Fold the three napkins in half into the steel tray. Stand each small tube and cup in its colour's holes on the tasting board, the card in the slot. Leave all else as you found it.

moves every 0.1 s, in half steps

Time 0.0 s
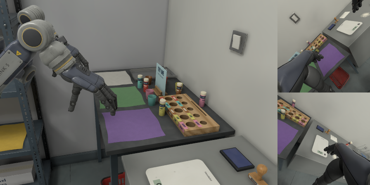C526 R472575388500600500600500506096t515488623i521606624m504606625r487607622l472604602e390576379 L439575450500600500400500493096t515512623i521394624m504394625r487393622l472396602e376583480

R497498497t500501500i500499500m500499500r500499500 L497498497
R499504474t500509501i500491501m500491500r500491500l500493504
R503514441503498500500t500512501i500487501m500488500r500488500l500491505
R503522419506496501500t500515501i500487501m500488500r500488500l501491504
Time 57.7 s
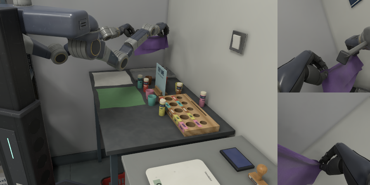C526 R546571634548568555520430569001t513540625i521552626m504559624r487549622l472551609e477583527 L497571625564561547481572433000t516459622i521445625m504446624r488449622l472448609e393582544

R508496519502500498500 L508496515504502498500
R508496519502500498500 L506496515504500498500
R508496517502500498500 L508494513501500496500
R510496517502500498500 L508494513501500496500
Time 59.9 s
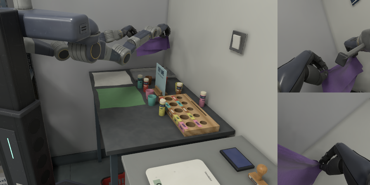C526 R549575641549567556518429568001t513540625i521552626m504559624r487549622l472551609e480579530 L500575630566558549483574435000t516459622i521445625m504446624r488449622l472448609e399578544

R498554498e502542500 L495552495e500544500
R498546496e502540500 L494546497e500542500
R498538496e502536500 L494538497e500538500
R496534497e502534502 L493534495e500536502
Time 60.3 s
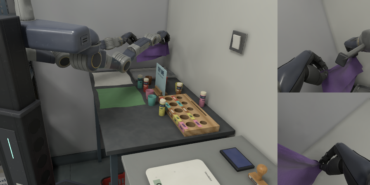C526 R549586641549567556518429568001t513540625i521552626m504559624r487549622l472551609e480589530 L501586630566558548483574435000t516459622i521445625m504446624r488449622l472448609e398588544

R496536497e502534502 L493534495e500536502
R498536496e502534502 L494534497e502536500
R498536496e502534502 L496536497e502536500
R498536496e504534501 L496538497e500536502
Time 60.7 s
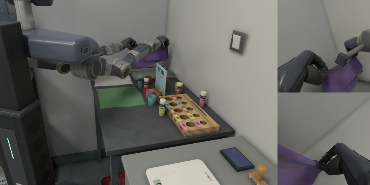C526 R549595641549567556518429568001t513540625i521552626m504559624r487549622l472551609e480597530 L501595630566558548483574435000t516459622i521445625m504446624r488449622l472448609e398597543

R498538496e504534501 L496536497e500536502
R498534496e502532502 L494532497e500536502
R496524499e502528504 L494522497e502534502
L494510497
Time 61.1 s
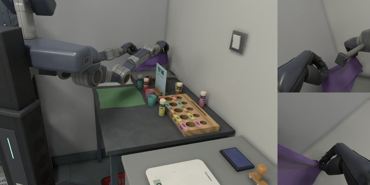C526 R549602641549566557518429568001t513540625i521552626m504559624r487549622l472551609e480606530 L500602630566558548483574435000t516459622i521445625m504446624r488449622l472448609e398606544

R498500496
hold
hold
hold
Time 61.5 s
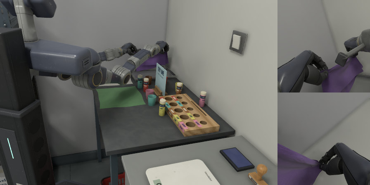C526 R549602641549566557518429568001t513540625i521552626m504559624r487549622l472551609e480606530 L500603630566558548483574435000t516459622i521445625m504446624r488449622l472448609e399606544

hold
hold
hold
hold
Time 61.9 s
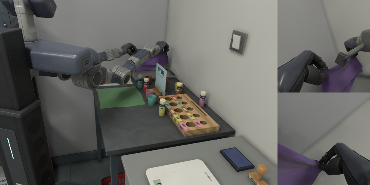C526 R549602641549567556518429568001t513540625i521552626m504559624r487549622l472551609e480606530 L500603630566558548483574435000t516459622i521445625m504446624r488449622l472448609e399606544

hold
hold
hold
R494506501 L494506497500502502500
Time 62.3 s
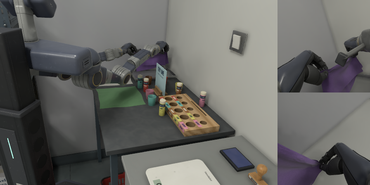C526 R549603641549567556518429568001t513540625i521552626m504559624r487549622l472551609e480606530 L501603630566558548483574435000t516459622i521445625m504446624r488449622l472448609e399606544

R493516505502498502500 L492514497
R493522507 L492518497500500502500
R495520505 L492518497500500502500
R493518505500498502500 L492518497
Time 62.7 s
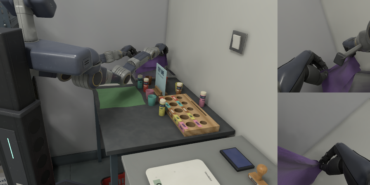C526 R548607643547567558518429567001t513540625i521552626m504559624r487549622l472551609e481606530 L500608630565559548481574435000t516459622i521445625m504446624r488449622l472448609e398608544

R492520503 L492518497498500502500
R496518499 L493516495494502499500
R496518497500502500500 L497516492489504493500
R497516494498502500500 L497516490487504492500
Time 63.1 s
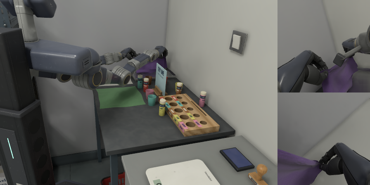C526 R548612643547567557519429568001t513540625i521552626m504559624r487549622l472551609e481607529 L500612629567560543481570431000t516459622i521445625m504446624r488449622l472448609e397609543

R497516494498502500500 L495516491485502492500
R499518494498504502500 L495516491485502492500
R497518494 L497516490487502494500
R497516494498502500500 L495516491487504494500
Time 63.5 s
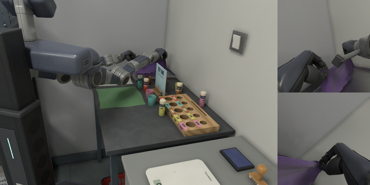C526 R548616643547569556521430568001t513540625i521552626m504559624r487549622l472551609e479608530 L500616628571560536484564425000t516459622i521445625m504446624r488449622l472448609e397611543

R499516490496504500500 L497516490485504492500
R500516486492506503500 L498516486485502494500
R504516481491506507500 L502516480486504498500
R506514479489508509500 L502516480488504499500
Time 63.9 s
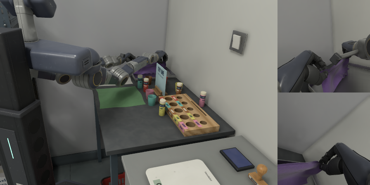C526 R549621640546574550527435571001t513540625i521552626m504559624r487549622l472551609e478608530 L501620625574561527484555418000t516459622i521444625m504446624r488449622l472448609e395612543

R507516477487508510500 L502516480488504499500
R505514477487508508500 L503516477486504500500
R505514477487508508500 L504514479486504498500
R505516477487508510500 L503514477488506497500
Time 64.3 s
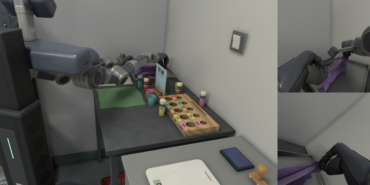C526 R550625636543581539535445575001t513540625i521552626m504559624r487549622l472551609e477607531 L503624620575563518482547414000t516459622i521444625m504446624r488449622l472448609e395613544

R505516477487508510500 L503516477488506499500
R506512479489508505500 L504512479490506501500
R504510479490508503500 L503508477494508501500
R504510479490508503500 L503504477496510500500
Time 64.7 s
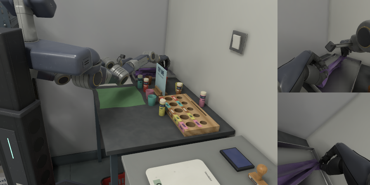C526 R552629632542586530543453577001t513540625i521552626m504559624r487549622l472551609e478607531 L504627616576564510477541412000t516459622i521444625m504446624r488449622l472448609e394614544

R504508479490508503500 L504506479496510502500
R506508479492510503500 L504506479496508502500
R504510479492510503500 L502506480496508502500
R503510477490508501500 L503506477496510500500
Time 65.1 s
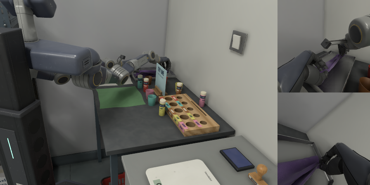C526 R553632628541589521549459577001t513540625i521552626m504559624r487549622l472551609e478606531 L506629612575566503470538412000t516459622i521444625m504446624r488449622l472448609e393613545

R506508479490508501500 L502504480496510500500
R506510479492508503500 L502506480496510502500
R504510479492508503500 L502504480496508502500
R500506486 L500500484498506500500
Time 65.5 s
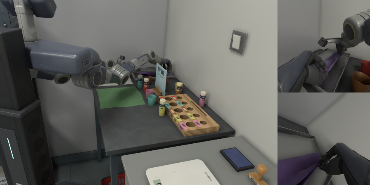C526 R555634624540591513554465576001t513540625i521552626m504559624r487549622l472551609e479606531 L507631608574567497464535414000t516459622i521444625m504446624r488449622l472448609e393613545

R499498494498502500500
R498498496 L496498497
hold
hold
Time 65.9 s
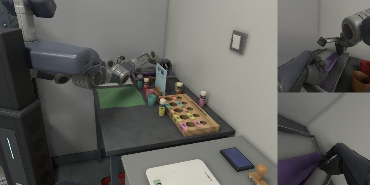C526 R555634623540591512555465576001t513540625i521552626m504559624r487549622l472551609e479606531 L507631608574567496464535414000t516459622i521444625m504446624r488449622l472448609e393613545

R494486501506496497500 L492486503504494500500
R491474507510490497500 L489476509510488499500
R489472509512488497500 L487472512512486499500
R489472509511490495500 L489474511510488499500
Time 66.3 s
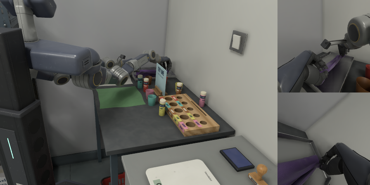C526 R554630626541589521548459577001t513540625i521552626m504559624r487549622l472551609e477608530 L506627611575566507471541414000t516459622i521444625m504446624r488449622l472448609e393614545

R491474509511490495500 L491474511510488499500
R491472509512490497500 L490474513512488499500
R491470507512490497500 L490474513512488497500
R491472509509490495500 L490472513510488497500
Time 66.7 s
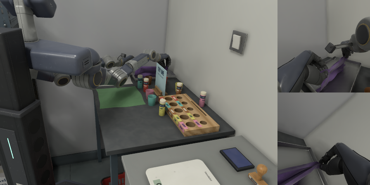C526 R552624629542585532541451577001t513540625i521552626m504559624r487549622l472551609e476609530 L504621615574564518479548415000t516459622i521444625m504446624r488449622l472448609e394615543

R491476511509492495500 L490472513512490501500
R492480513509492495500 L490472515517494504500e503486508
R490482515509492493500 L490474517517498504500
R490480515509494493500 L488474520515498504500
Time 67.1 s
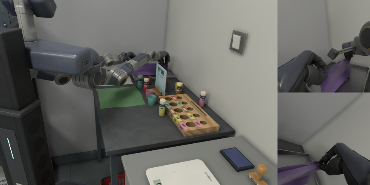C526 R551620633544581540534444576001t513540625i521552626m504559624r487549622l472551609e476609530 L503616619572564528481557420000t516459622i521444625m504446624r488449622l472448609e394613544

R490480515509494493500 L488474518515498504500
R490480515509492493500e499490504 L490472517516498502500
R490480513509492495500 L490474517516496502500
R490480515509494495500 L490474517517496504500
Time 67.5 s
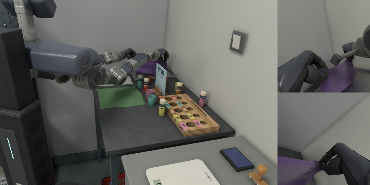C526 R549616637545576547528438573001t513540625i521552626m504559624r487549622l472551609e475608531 L501611624569562537481566427000t516459622i521444625m504446624r488449622l472448609e394611545

R490482515509494493500 L488472518517498504500
R490482515509492493500 L488472518515498504500
R488482518513492492500 L487476522517498504500
R489482522517492494500 L485480526519498504500
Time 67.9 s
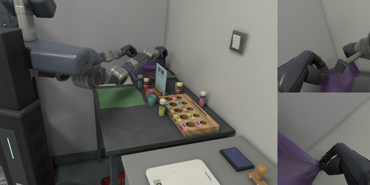C526 R547612642546569556520430569001t513540625i521552626m504559624r487549622l472551609e477607531 L499606629567559546480574435000t516459622i521444625m504446624r488449622l472448609e395608546

R488484520515494494500 L485482524517498504500
R488482520513494494500 L486484520515498504500
R490488513512494497500 L488486514512500503500
L491490505
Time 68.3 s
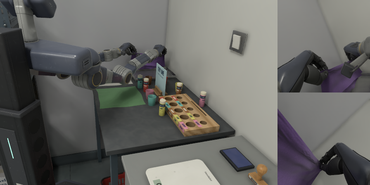C526 R546610646545562564515424563001t513540625i521552626m504559624r487549622l472551609e483606529 L498603634565556552478579443000t516459622i521444625m504446624r488449622l472448609e396605546

R496498497502500500500
hold
hold
hold
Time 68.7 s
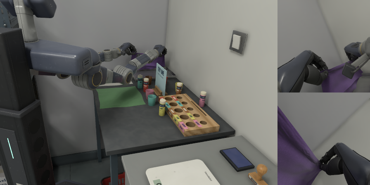C526 R546609647546562564515424563001t513540625i521552626m504559624r487549622l472551609e483605529 L498603634565556552478579443000t516459622i521444625m504446624r488449622l472448609e396605547

hold
hold
R493496495
hold
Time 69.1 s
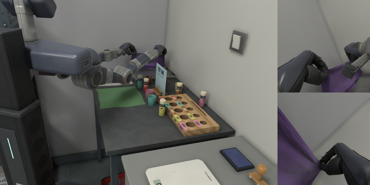C526 R546609647545562564515424563001t513540625i521552626m504559624r487549622l472551609e483606529 L498603634565556552478579443000t516459622i521444625m504446624r488449622l472448609e396605547

R493498495 L493500495
R496506497 L495510495
R498516496 L497520494
R495508495 L501518488494500499500
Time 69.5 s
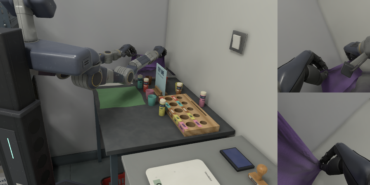C526 R546612647546562564515424563001t513540625i521552626m504559624r487549622l472551609e485606528 L498606634565556552478579442000t516459622i521444625m504446624r488449622l472448609e396605546

R495500491498502500500 L500510482490500497500
R498504484494504503500 L499504476489500495500
R498512480492506503500e456500521 L497504472485500496500
R502514482490506503500 L500508470483502496500
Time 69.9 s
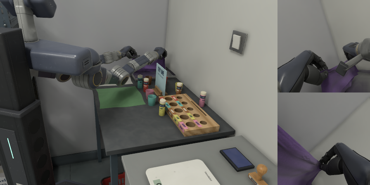C526 R547614644546565560519427565001t513540625i521552626m504559624r487549622l472551609e478607530 L499608629567559546480573434000t516459622i521444625m504446624r488449622l472448609e396609545

R506516481489508505500 L505516471481504494500
R511516476487508508500 L507528475477504493500
R513516474485508508500 L509530477477504491500
R515516472483510508500 L509528477479504493500
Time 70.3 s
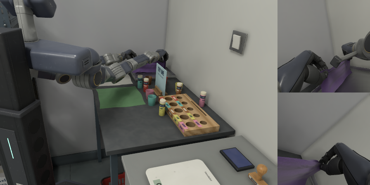C526 R550619639545574550527435571001t513540625i521552626m504559624r487549622l472551609e473604533 L502615624571561534482562424000t516459622i521444625m504446624r488449622l472448609e396612544

R511516472483510510500 L507526475481504494500
R507514471485510510500 L505522471481504496500
R507514471485510508500 L504518469484502498500
R507518471483510508500 L507516471486504498500
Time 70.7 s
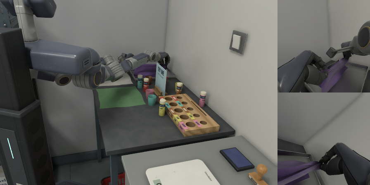C526 R552623634543582537537446576001t513540625i521552626m504559624r487549622l472551609e472603534 L504620618574563524482552417000t516459622i521444625m504446624r488449622l472448609e395614543

R507518473485512508500 L508520469486508498500
R507520473487512506500 L506524469486510500500
R505520473489512505500 L504524469486512500500
R505520473489512505500 L506522469486514500500
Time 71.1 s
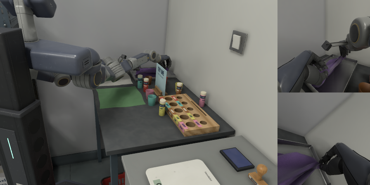C526 R554628628541588525547456577001t513540625i521552626m504559624r487549622l472551609e473603534 L506626611575565511475543413000t516459622i521444625m504446624r488449622l472448609e394615543

R505520475488512503500 L507520471488514501500
R505520477488512501500 L505516473492514501500
R503520477490512501500 L503514473492516503500
R503518477490510503500 L501514476492516503500
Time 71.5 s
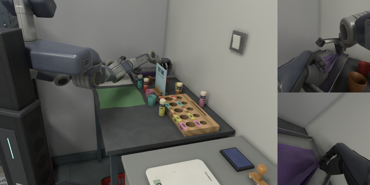C526 R555633623541590514554464576001t513540625i521552626m504559624r487549622l472551609e474604533 L508630605574567498465536414000t516459622i521444625m504446624r488449622l472448609e393615544

R500512484494506503500 L500506484496510500500
hold
hold
hold
Rt503512496i500491497r500501500l500501501 Lt500497499i500505498r500499500l500499500
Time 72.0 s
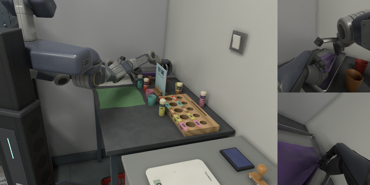C526 R556635622540591512556465575001t513540625i521552626m504559624r487549622l472551609e474604533 L509631604574567495462536414000t516459622i521444625m504446624r488449622l472448609e393614544

Rt503502498i500500499m500503500r500508501l499507501 Lt499504501i500499500m500495501r500493500l499493500
Rt502490499i500512500m500507501r500518501l499512501 Lt499512502i500491500m500489501r500485501l501490500
Rt502486499i500517500m500508501r500514500l500513500 Lt499515502i500488500m500487501r500489500l500487500
Rt501486501i500517500r500508499 Lr500491499
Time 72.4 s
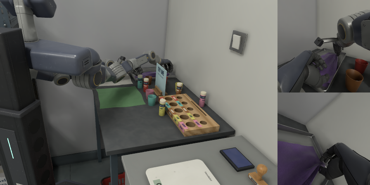C526 R556635622540591512556465575021t515529624i521564626m504567625r487564622l472564610e474604533 L509631604574567495462535414022t515471624i521434625m504434625r488436622l472435609e393614544

Rt500493500i500508499r500505499l501507499 Lr500494499l500492500
Rt500498500m500501500l501505499 Lr500496500
Rr500503500l500504500
hold
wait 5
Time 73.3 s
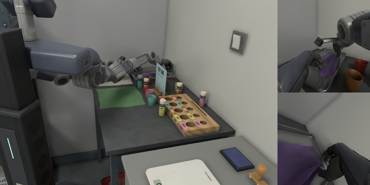C526 R556635622540591512556465575028t515525624i521569625m504568625r487569621l472571609e474604533 L509631604574567495462535414028t515474624i521432625m504432626r488431622l472429609e393614544

L493498495
hold
L493496495
hold
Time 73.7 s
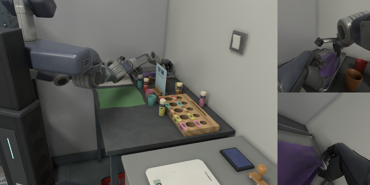C526 R556635622540591512556465575028t515525624i521569625m504568625r487569621l472571609e474604533 L508631603574567495462536414028t515474624i521432625m504432626r488431622l472429609e392615544

L498498496
R498496496
R496484497502500500500 L494484503502498502500
R494466497504500500500 L491466511504494501500
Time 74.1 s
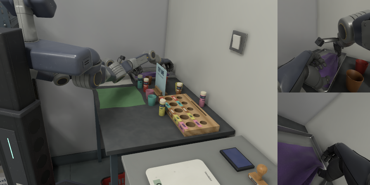C526 R556633622540591513556465575028t515525624i521569625m504568625r487569621l472571609e474604533 L508629605574567497463536414028t515474624i521432625m504432626r488431622l472429609e392615545

R492456499506498499500 L490454517506492501500
R492454499506498499500 L488454518508492503500
R490456499506498499500 L484460520509494505500
R486458502506494501500 L483466522511494507500
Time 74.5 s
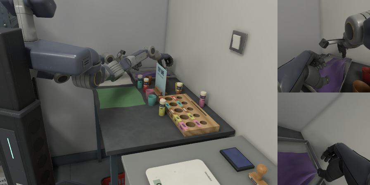C526 R554623623540590518554461574028t515525624i521569625m504568625r487569621l472571609e471602534 L505620610572569505467540415028t515474624i521432625m504432626r488431622l472429609e392612546

R484460504504492500500e489482507 L479470525511494507500
R482458504504492500500 L479472527511494507500
R482456504504494500500 L479472527511494507500
R484458502504494500500 L479472525511494507500
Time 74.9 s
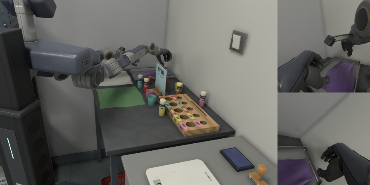C526 R551615625539589523550459576028t515525624i521569625m504568625r487569621l472571609e468599536 L501614616568572514468545417028t515474624i521432625m504432626r488431622l472429609e392609548

R484458504504492500500 L479472525511494507500
R482458504504492500500 L479472525511494507500
R488470501 L484482516509496505500
R494486499502498500500 L491490505
